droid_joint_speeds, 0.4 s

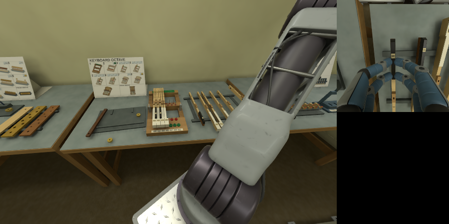R joints 77 41 85 0 53 -139, 433 -621 95, 0 0 -100, 48 88 0, 3, tips 19 -8 146, 18 11 146, -18 10 146, -18 -8 146. Torso joints 385. Base. Head -35 43. Camera 289 142 542, 60 -42 -68, -58 -82 0

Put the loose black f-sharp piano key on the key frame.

[-0.27, -0.32, 0.52, -0.01, -0.20, 0.30, 1.00, 0.000, 0.000, 0.000, 0.000, 0.000, 0.000, 0.000, 0.000, 0.000, 0.000, 0.000, 0.000, 0.000, 0.000, 0.000, 0.000, 0.00, 0.00]
